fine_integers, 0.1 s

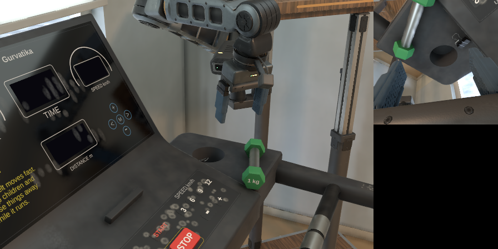R 526 441 1198, 3 -23 -97, 99 13 0, 87. Camera 928 1270 1587, -29 -86 -42, -95 32 -2
52564,44095,119762,19550,22252,-2303,8694

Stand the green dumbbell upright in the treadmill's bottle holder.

51528,45350,117874,21378,20413,-2668,6400
